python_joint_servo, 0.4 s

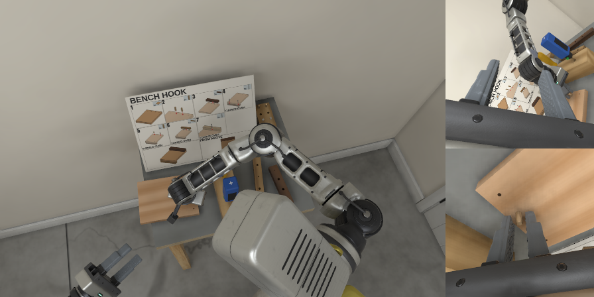R joints 92 5 -119 79 86 -73 135, 477 -40 40, 13 -23 -96, 86 51 0, 16. L joints 27 73 -25 103 164 -70 26, 385 217 323, 0 -100 0, -34 0 -94, 51. Torso joints 470. Base. Camera 104 177 1253, 32 -31 -90, -70 -71 0
right.servo_j([1.599, 0.083, -2.075, 1.371, 1.500, -1.269, 2.360])
right.gripper.move(0.016)
left.servo_j([0.470, 1.281, -0.441, 1.806, 2.862, -1.220, 0.459])
left.gripper.move(0.051)
torso.move(0.470)
base.move(0.000, 0.000, 0.000)

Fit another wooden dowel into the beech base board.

right.servo_j([1.580, 0.206, -1.979, 1.383, 1.602, -1.216, 2.212])
